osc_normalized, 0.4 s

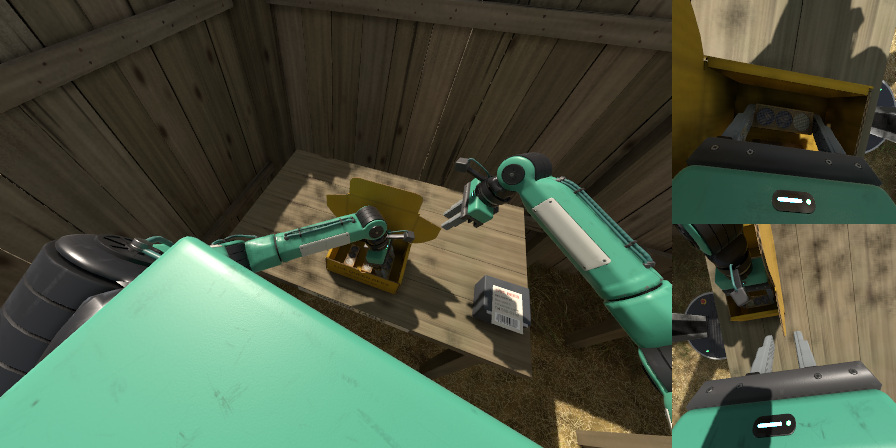R 623 -11 1033, -5 37 -93, 99 16 1, 30. L 530 88 828, 5 -37 -93, -99 -14 0, 81. Base. Camera 120 38 1567, 51 30 -80, 51 -86 0

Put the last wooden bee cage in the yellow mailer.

[0.000, 0.000, 0.000, 0.000, 0.000, 0.000, 0.46, 0.002, 0.001, -0.008, -0.002, 0.004, -0.003, -0.36, 0.000, 0.000, 0.000]
